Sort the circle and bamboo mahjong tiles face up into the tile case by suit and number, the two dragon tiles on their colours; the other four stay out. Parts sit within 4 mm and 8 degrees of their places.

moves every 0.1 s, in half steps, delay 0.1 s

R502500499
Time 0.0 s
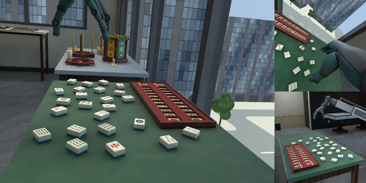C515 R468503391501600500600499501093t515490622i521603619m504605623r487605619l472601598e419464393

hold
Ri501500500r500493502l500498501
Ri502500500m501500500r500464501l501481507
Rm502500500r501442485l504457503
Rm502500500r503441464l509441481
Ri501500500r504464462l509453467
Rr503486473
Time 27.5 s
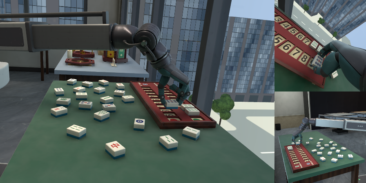C515 R534555437500600501597500522038t515518622i524571623m507571623r492529564l483531556e484507434

R501528502
R501522502
R501518502
R500512500
R502506499t500509498i500496500
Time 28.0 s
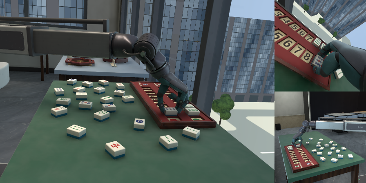C515 R534562438500600501597500522038t516518622i524571623m506571623r492529564l483531556e484514434

R502504499
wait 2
R502500499t500505500i500498500m500498500
Rt500500501i500500499m500500501r500500501
Rt500499500i500501500m500501500r500500501
Rr500500499
R500500500t500499499i500501500m500501499r500500499
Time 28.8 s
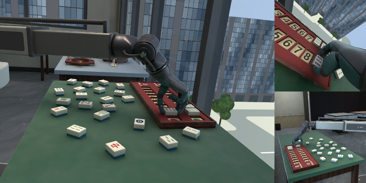C515 R534562438500600501597500522041t516516622i524573623m506572623r492529565l483531557e484514434

R500498500i500501500m500502500
R500488500t500495500i500505500m500505500r500500501
R499476498500502500500t499493500i500511500m500510500r500500503l499501504
R490466493500504500500m500509500r500499506l499500506
R475462484498506501500t499498500m500506500r499501509l500500510
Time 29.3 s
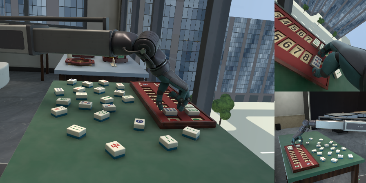C515 R534559437500600501598500521055t516511622i524581623m506580623r492529567l482532559e484512434

R457466473498510501500t500501500r499502508l500501507
R441474462500516500500r499503506l500501504
R425484452500520500500r500501503l500501502
R415490444500524500500r500501502l500500502
R409496441500524500500l500500503
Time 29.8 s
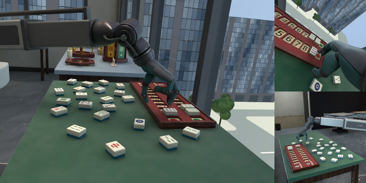C515 R519552428500600500600500508058t515511622i524584623m506584623r491531577l482532568e471506431

R408500442498524501500l500500503
R409502444500524503500
R411500443500524503500
R409500441498524501500
R411502443498524501500
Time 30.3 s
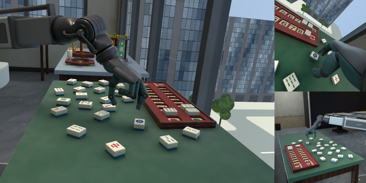C515 R494552413500600500599500486058t515511622i524584623m506584623r491532578l482532570e446506424

R411506443498524501500
R411510443500524503500
R420514448500522503500
R430518455498520501500
R450518468498514501500
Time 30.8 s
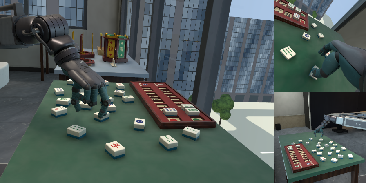C515 R473554400500600500594500467058t515511622i524584623m506584623r491532578l482532570e425507418

R469514479498508501500
R486508488500504503500
hold
hold
R503500500500500500500
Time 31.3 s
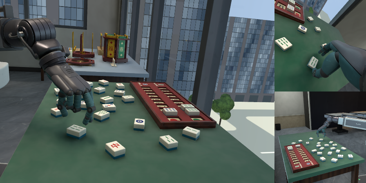C515 R465556394500600500592500460058t515511622i524584623m506584623r491532578l482532570e418510417

R501502502i500499500m500498500
R500518500t500503500i500496500m500495500
R500536500t500507500i500492500m500492500
R500540500t500510500i500490500m500490500
R501532502t500509500i500493500m500495500
R501522502t500507500i500496500m500495500
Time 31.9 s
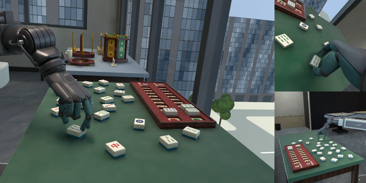C515 R464562394500600500592500460044t515517622i524576623m506575623r491532578l482532570e418514417

R500514500t500495500m500499500
Rt500502499i499494499m500495499r500499498l501500499
Rt500505498r500499496l501499497
Rt501510498i499494499m500495499l501499496
R503500500t501513498i500494500m500494499r500499496l501499496
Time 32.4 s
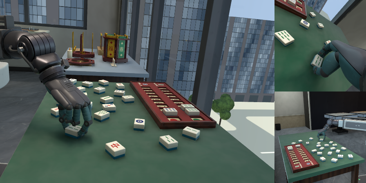C515 R464565395500600500592500460039t515518622i524572623m506572623r492531577l482532569e417517417

Rt501514498i500493500r500499496l501499496
Rt501515497i499492499m500492498r500499496l501500496
Rt501517496i499489498m500490497r500499496l501500497
R504502502t501519496r500499496l501500497
Rt502520495i499489498m500489497r500499496l501500497
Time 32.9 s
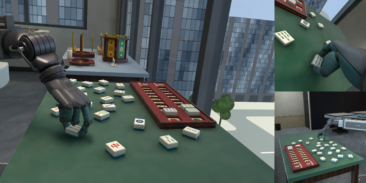C515 R464565395500600500592500460037t515519622i524571623m506571623r492530571l483531562e418517417

hold
Rt502519495m499490497r500499496l500500498
hold
R500494500t502517497i499491499m499491498r500500496l500500498
R500484500t502515497i499492499m500492498
R506468505t501514498m500493498
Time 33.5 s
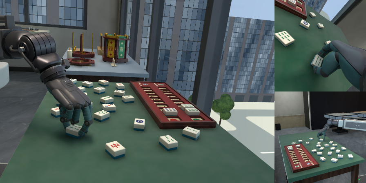C515 R465565395500600500592500460037t515518622i524570623m506570623r492528566l483530558e418516417

R514452515500498500500t501513498i499493499r500501498
R526448531500494500500t501512498
R538458546500492500500m500494498
R552472561500490500500
R562482574500486500500t501512498
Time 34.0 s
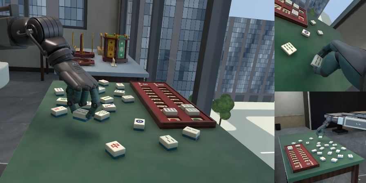C515 R468555399500600500593500462038t516518622i524570623m506570623r492529564l483531556e422508421

R566492580500484500500
R566498580500484500500
R568500582502484499500t501511498i499494499
R568500582502484499500
R568502582502484499500
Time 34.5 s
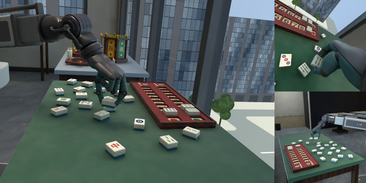C515 R484551419499600499597500475038t516518622i524570623m507570623r492529564l483531556e436505434

R566502583502484499500
R565500581502484499500
R568500582502484499500
R566500580502484499500
R566500580500484500500
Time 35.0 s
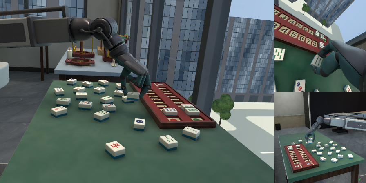C515 R504552443500600499600500491038t516518622i524570623m507570623r492529564l483531556e452505448

R568500582500484500500
R568500582502486499500
R566500580502486499500
R566500580502484499500
R566502580502484499500
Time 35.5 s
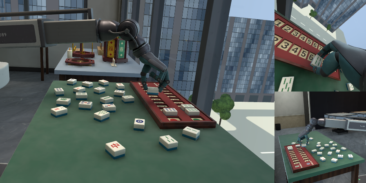C515 R522551465500600499600500504038t516518622i524570623m507570623r492529564l483531556e470505463

R566504580502484499500
R563504575500486500500
R555506569500486500500
R544506554502488499500
R530506535
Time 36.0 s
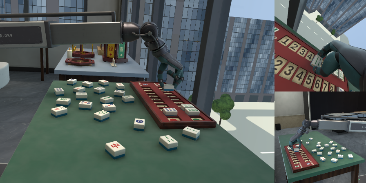C515 R538553486499600499598501519038t516518622i524570623m507570623r492529564l483531556e487505477

R517502522502496499500
hold
R502500499
hold
hold
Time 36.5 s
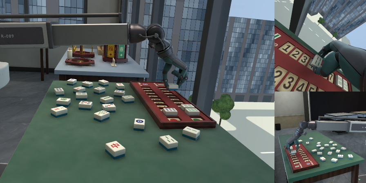C515 R543553491500600500597500522038t516518622i524570623m507570623r492529564l483531556e492506481

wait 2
R500498497
hold
R499500498
R499500498
hold
R500502497
R500514497
